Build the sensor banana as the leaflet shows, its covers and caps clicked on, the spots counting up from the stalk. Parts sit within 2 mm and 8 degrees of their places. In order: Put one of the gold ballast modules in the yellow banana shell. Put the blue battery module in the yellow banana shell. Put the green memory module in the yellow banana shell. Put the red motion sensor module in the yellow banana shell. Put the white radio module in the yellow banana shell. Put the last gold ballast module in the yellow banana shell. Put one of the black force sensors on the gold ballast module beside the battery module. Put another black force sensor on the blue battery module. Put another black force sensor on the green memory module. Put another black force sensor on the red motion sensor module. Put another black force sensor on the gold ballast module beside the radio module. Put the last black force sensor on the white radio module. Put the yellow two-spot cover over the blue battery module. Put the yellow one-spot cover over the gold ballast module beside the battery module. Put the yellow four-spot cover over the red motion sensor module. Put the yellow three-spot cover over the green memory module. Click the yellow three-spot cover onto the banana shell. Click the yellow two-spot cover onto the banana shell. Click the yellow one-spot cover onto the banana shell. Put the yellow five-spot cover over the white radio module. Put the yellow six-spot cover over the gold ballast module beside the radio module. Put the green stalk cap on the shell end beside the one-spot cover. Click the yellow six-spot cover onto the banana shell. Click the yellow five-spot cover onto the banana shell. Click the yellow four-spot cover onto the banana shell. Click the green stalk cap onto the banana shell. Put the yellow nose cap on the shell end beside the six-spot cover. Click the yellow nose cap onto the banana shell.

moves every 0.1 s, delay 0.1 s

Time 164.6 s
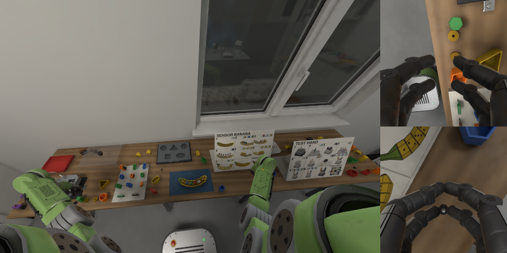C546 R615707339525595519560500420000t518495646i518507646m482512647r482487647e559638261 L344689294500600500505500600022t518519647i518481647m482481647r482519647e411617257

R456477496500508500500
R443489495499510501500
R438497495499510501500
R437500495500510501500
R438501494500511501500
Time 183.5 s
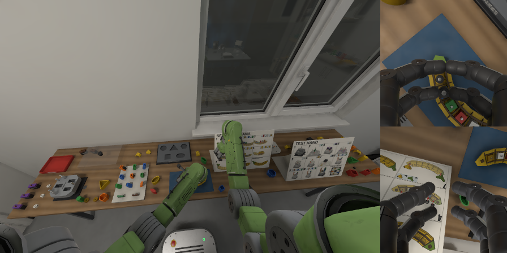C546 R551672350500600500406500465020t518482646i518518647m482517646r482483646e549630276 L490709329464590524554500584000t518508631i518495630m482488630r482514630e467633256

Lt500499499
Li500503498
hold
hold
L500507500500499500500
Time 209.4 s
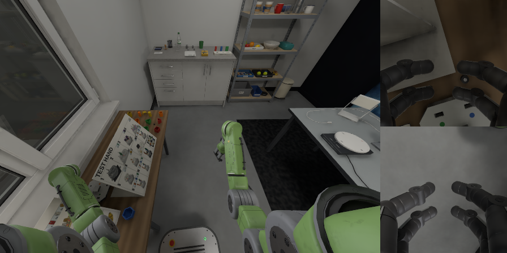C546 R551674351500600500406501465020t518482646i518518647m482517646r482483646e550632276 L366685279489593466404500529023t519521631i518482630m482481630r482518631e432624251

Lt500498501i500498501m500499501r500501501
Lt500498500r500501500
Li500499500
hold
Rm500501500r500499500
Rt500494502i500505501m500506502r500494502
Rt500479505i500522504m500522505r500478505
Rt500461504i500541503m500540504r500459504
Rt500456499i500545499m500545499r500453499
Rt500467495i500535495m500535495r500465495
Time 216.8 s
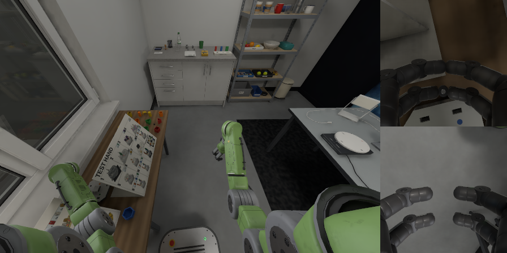C546 R552674350501600500406501465023t518481631i518519630m482519630r482481630e550632276 L362686279490592461403500523000t519508630i518495630m482487630r482513630e427623255

R517494493 L503487504504503499500
R529490488 L502480510506506499500
R539488485 L501476516507509498500
R547485482 L501473522505511498500
R553483480 L502471527502513499500
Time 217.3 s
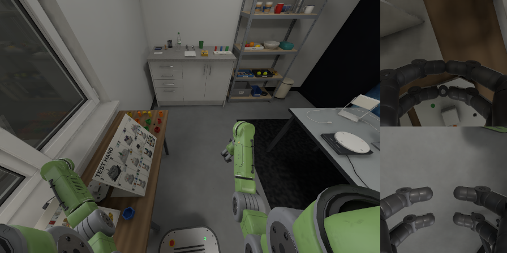C546 R568668344500600501406500465023t518481631i518519630m482519630r482481630e554630272 L362675287489595472407500536000t519508630i518495630m482487630r482513630e428620255

R555483479 L502467533500514500500
R555483479 L503464536498515501500
R555483479 L505462538497516502500
R555483479 L507462539497515502500
R555482479 L510462538498514501500
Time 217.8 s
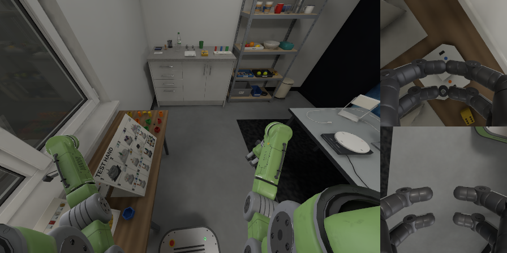C546 R598659333500600501406500465023t518481631i518519630m482519630r482481630e563623269 L364656307479594473421500561000t519508630i518495630m482487630r482513630e426609265

R553482479 L512463537499513500500
R548484481 L515464536501512500500
R540487484 L517464536502511499500
R530490488 L518465535502510497500
R520493491 L519465535503509497500
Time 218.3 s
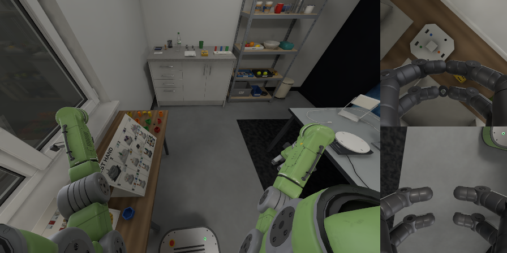C546 R622651324500600500406500465023t518481631i518519630m482519630r482481630e573615270 L372636328474594479437500577000t519508630i518495630m482487630r482513630e426595277

R509496495 L523468534503509497500
R502498498500500500500 L528471533502511497500
R500499499 L534476531502514498500
L539480530501516499500
L544486527500518501500
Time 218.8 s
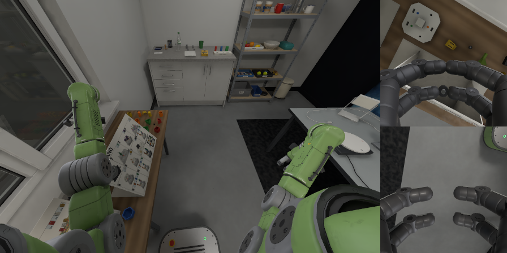C546 R625650323500600500406500465023t518481631i518519630m482519630r482481630e575614270 L389622347474596487457500590000t519508630i518495630m482487630r482513630e431584286

L547492523500519502500
L546497519499518503500t500498499
L543500516499517503500
L537502512500515503500
L529502509500513503500
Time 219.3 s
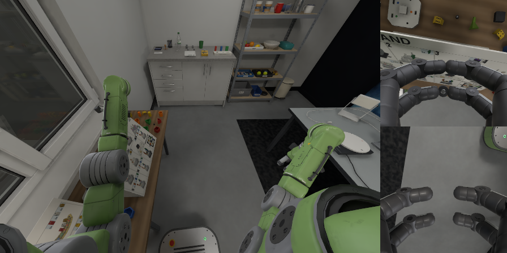C546 R624650323500600500406500465023t518481631i518519630m482519630r482481630e574614270 L412620358465594496488500599000t519508630i518495630m482487630r482513630e443584287

L521502505500509502500
L514502502500506501500
L507501501
L501500500501501500500
hold
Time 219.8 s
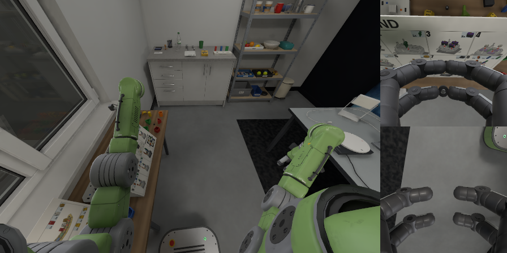C546 R624650323500600500406500465023t518481631i518519630m482519630r482481630e574614270 L420621361463593500499500600000t519508630i518495630m482487630r482513630e447586287

L499499498500500500500
L499500498t500499499
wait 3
R498498498 L498500498
hold
L498499499
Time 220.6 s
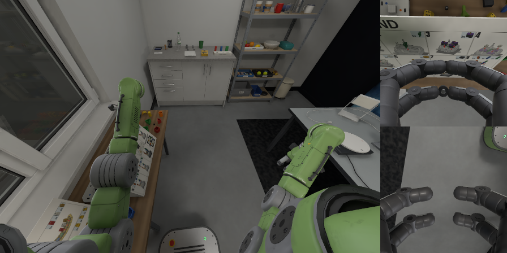C546 R624650323500600500406500465023t518481631i518519630m482519630r482481630e574614270 L419621360463593499499500600000t519508630i518495630m482487630r482513630e447586287

hold
hold
hold
B499500504
B498500510
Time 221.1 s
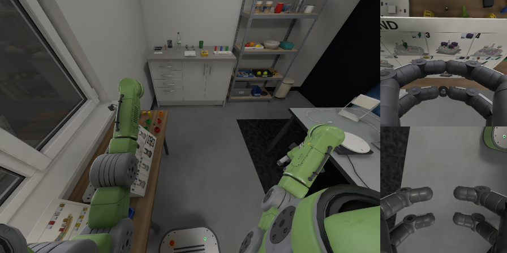C546 R624650323500600500406500465023t518481631i518519630m482519630r482481630e574614270 L419621360463593499499500600000t519508630i518495630m482487630r482513630e447586287

B496500517
Lt500498499 B494501524
B493501531
B491500538
B490500545
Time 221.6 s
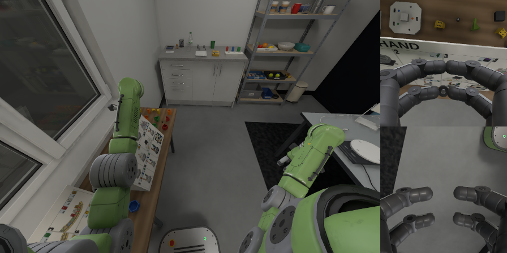C546 R624650323500600500406500465023t518481631i518519630m482519630r482481630e574614270 L419621360463593499499500600000t519508630i518495630m482487630r482513630e447586287

B489501551
B487501556
B486501561
B485501566
B484501570
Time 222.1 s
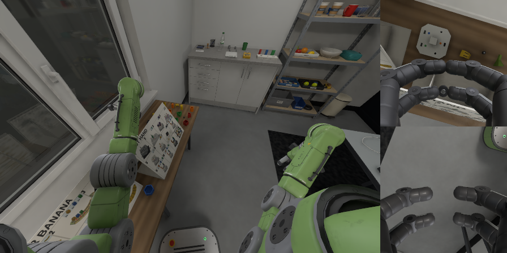C546 R624650323500600500406500465023t518481631i518519630m482519630r482481630e574614270 L419621360463593499499500600000t519508630i518495630m482487630r482513630e447586287

R499499499 B483500574
B483500577
B482500579
B482501581
B482501583
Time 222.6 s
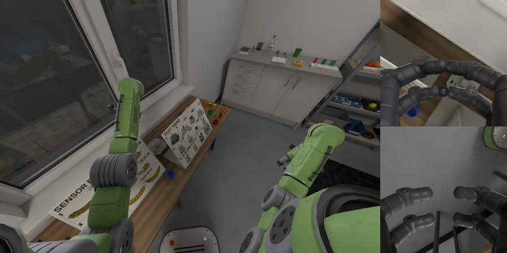C546 R624650323500600500406500465023t518481631i518519630m482519630r482481630e574614270 L419621360463593499499500600000t519508630i518495630m482487630r482513630e447586287

Lt500499499 B481501583
B481500583
B481500582
B482500582
B482501580
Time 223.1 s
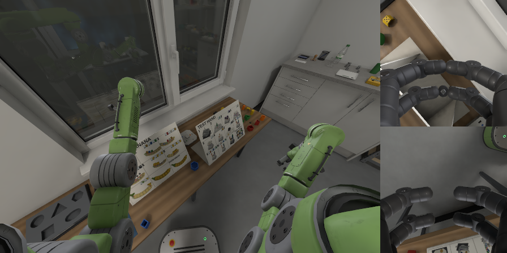C546 R624650323500600500406500465023t518481631i518519630m482519630r482481630e574614270 L419621360463593500499500600000t519509630i518495630m482487630r482513630e447586287

B483501577
B483501574
B484500570
B485500565
B486501561
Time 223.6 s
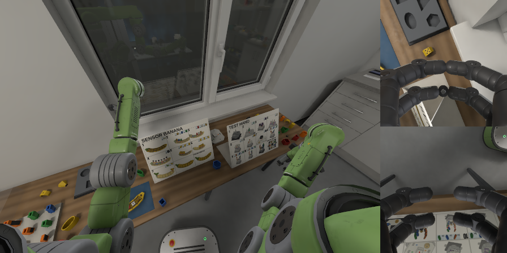C546 R624650323500600500406500465023t518481631i518519630m482519630r482481630e574614270 L419621360463593500499500600000t519509630i518495630m482487630r482513630e448586287

B488501556
B489501551
Lt500498499 B490500545
B491500538
B493501531
